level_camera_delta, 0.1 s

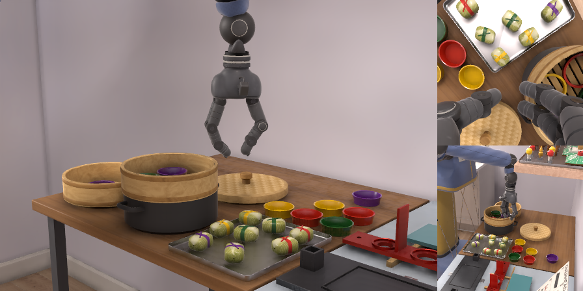R 36 297 1309, -2 100 0, -99 -2 -12, 24, tips 0 -24 177, 15 22 178, -15 23 178. Base. Camera 471, 0 22 98, 100 1 0

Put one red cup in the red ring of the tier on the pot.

R560514499500495498500t500500500i500500500m500500500 B500500500
